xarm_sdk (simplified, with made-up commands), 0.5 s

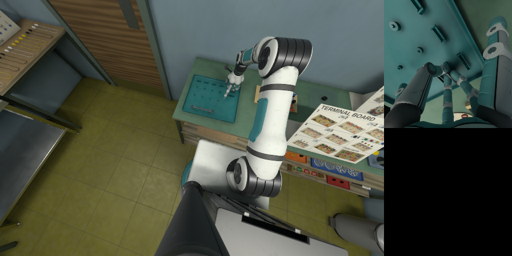R 669 99 44, 0 0 -100, 1 -100 0, 8, tips 0 -12 146, 105 -34 136, 8 10 147, -7 9 147, -102 -33 138. Base. Camera -3 203 818, 35 10 -93, 28 -96 0
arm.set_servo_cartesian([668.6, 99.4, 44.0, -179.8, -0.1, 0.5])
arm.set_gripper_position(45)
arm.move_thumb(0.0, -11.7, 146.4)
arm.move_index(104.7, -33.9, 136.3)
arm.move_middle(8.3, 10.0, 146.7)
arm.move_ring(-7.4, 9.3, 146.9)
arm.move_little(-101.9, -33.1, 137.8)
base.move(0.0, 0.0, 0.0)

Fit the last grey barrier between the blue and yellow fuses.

arm.set_servo_cartesian([668.6, 99.7, 78.9, -179.8, -0.1, 0.5])
arm.set_gripper_position(0)
arm.move_thumb(0.0, -8.3, 144.7)
arm.move_index(99.2, -32.2, 140.1)
arm.move_middle(3.3, 7.0, 144.7)
arm.move_ring(-2.9, 6.0, 144.5)
arm.move_little(-97.4, -31.3, 140.4)
base.move(0.0, 0.1, 0.0)
